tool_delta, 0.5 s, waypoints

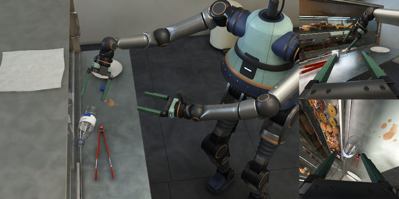R -254 1247 1351, -32 74 -60, 87 47 12, 80. L -36 1235 1299, -95 0 31, 31 -1 95, 80. Camera 1352, -1 69 73, 100 1 0

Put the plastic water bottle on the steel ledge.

R500510527495496540500 L500500499
